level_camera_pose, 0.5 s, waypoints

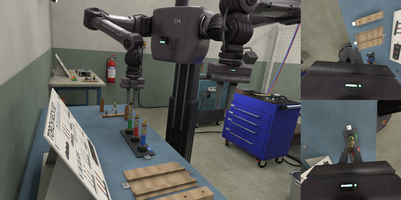R -74 263 938, -1 100 0, 96 1 28, 19. L 227 148 570, 0 100 0, -100 0 -3, 20. Base. Camera 434, 2 25 97, 100 -8 0
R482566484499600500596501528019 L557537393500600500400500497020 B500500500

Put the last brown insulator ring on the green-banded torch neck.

R481575485500600500596500528000
